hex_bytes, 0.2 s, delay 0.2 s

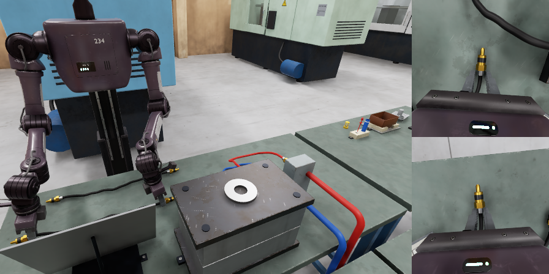R -576 687 500, -17 98 -7, -41 0 91, 13. L -172 705 681, 16 98 8, 45 0 -89, 24. Base. Camera 1586, 1 51 86, 100 -1 0

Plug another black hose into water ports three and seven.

800800800800800800FF17FC805800800800800C74800800800
